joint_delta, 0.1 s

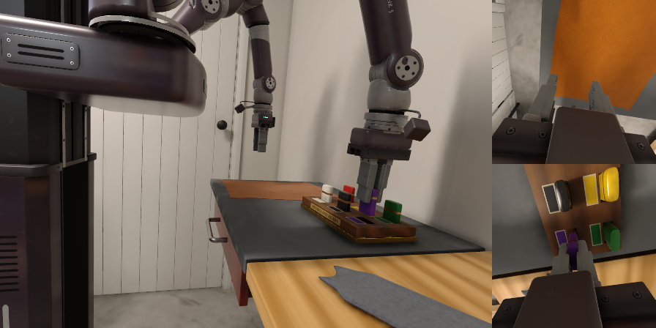R joints 0 41 28 89 15 22 -102, 462 -164 883, 1 10 -100, 100 -2 0, 13. L joints 19 35 12 119 0 13 -19, 373 297 932, 0 0 -100, 1 -100 0, 48. Torso joints 775. Base. Camera 122 -559 978, 23 97 -12, 97 -23 7

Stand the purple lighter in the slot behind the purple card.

R500506502496502497498487 B500500500
